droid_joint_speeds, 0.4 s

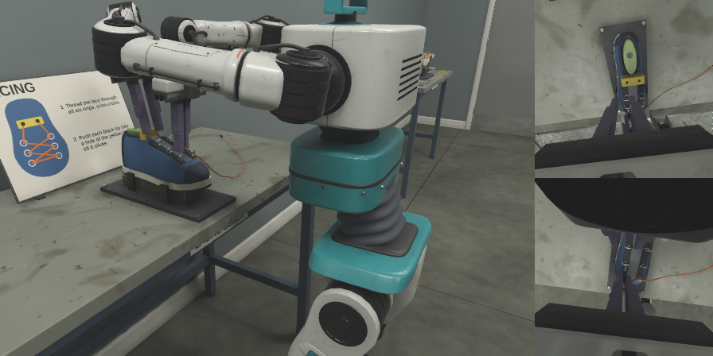R joints 99 -5 -88 78 -85 92 -95, 420 103 1009, 6 0 -100, -3 -100 0, 6. L joints 99 17 -86 64 105 -108 -131, 506 108 1043, -22 0 -98, -2 -100 0, 28. Torso joints 376. Base. Camera -227 812 1301, 46 -81 -37, -86 -50 1

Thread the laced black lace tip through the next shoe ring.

[-0.03, -0.01, -0.01, -0.11, 0.00, -0.01, -0.10, 1.00, 0.00, 0.00, 0.00, 0.00, 0.00, 0.00, 0.00, 0.78, 0.000, 0.000, 0.000, 0.000]
